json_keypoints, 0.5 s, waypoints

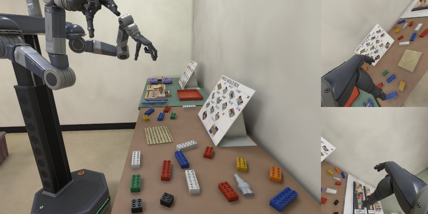R 610 -227 536, 56 -25 -79, 83 11 55, 96, tips 15 -12 123, 24 105 124, 6 106 125, -10 40 66, -21 39 60. L 548 226 387, 0 0 -100, -100 0 0, 96, tips 15 12 123, 24 -105 124, 6 -106 125, -10 -40 66, -21 -39 60. Base. Camera 1017 -799 465, -33 89 -32, 94 34 -3
{"right": {"points": [543.7, -197.9, 631.0, 562.3, -233.6, 503.9, 658.5, -221.1, 567.5], "thumb": [15.0, -12.3, 123.0], "index": [23.9, 105.4, 124.4], "middle": [6.1, 106.3, 125.3], "ring": [-10.1, 40.2, 66.0], "little": [-21.1, 39.3, 59.9]}, "left": {"points": [548.1, 226.0, 507.0, 489.9, 225.7, 387.1, 605.9, 225.7, 386.9], "thumb": [15.1, 12.3, 123.0], "index": [23.9, -105.4, 124.4], "middle": [5.9, -106.2, 125.3], "ring": [-10.1, -40.0, 65.9], "little": [-21.3, -38.9, 59.9]}, "base": [0.0, 0.0, 0.000]}

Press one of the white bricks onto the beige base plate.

{"right": {"points": [546.2, -188.7, 498.6, 542.9, -221.0, 369.3, 648.4, -204.2, 414.5], "thumb": [14.9, -12.0, 123.1], "index": [23.1, 105.6, 124.3], "middle": [5.9, 106.3, 125.3], "ring": [-10.7, 39.7, 66.5], "little": [-20.8, 39.4, 59.8]}, "left": {"points": [547.8, 225.5, 506.9, 489.7, 225.3, 386.9, 605.7, 225.4, 386.8], "thumb": [15.1, 12.0, 123.1], "index": [23.1, -105.7, 124.2], "middle": [6.0, -106.2, 125.3], "ring": [-10.2, -39.6, 66.0], "little": [-21.0, -39.0, 59.9]}}
